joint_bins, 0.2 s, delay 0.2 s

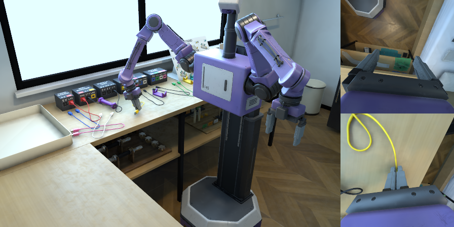R joints 161 41 -32 117 -15 -53 -35, 302 -443 30, -21 22 -95, -48 83 30, 6. L joints 159 -15 -59 114 51 -82 -43, 329 486 277, 0 0 -100, 0 100 0, 94. Torso joints 682. Base. Camera 1193 913 801, -58 -68 -45, -77 64 0

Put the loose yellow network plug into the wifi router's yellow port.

116 134 138 116 140 103 132 1 128 128 128 128 128 128 128 255 128 128 128 128
